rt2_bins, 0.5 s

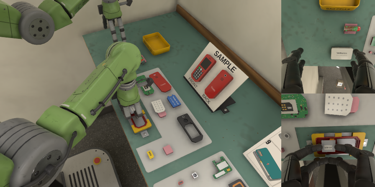R 343 22 17, 0 0 -100, 0 -100 0, 27, tips 18 -20 132, 18 23 131, -18 6 130, -18 -6 130. L 418 365 105, 0 0 -100, 0 -100 0, 126, tips 18 74 147, 18 -74 147, -18 -74 147, -18 74 147. Base. Camera 234 -349 605, 24 57 -79, 91 -41 -1

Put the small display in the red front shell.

0 128 128 127 128 128 129 199 128 121 131 128 137 131 128 135 131 128 121 131 128 128 128 128 128 128 0 128 128 128 128 128 128 128 128 128 128 128 128 128 128 128
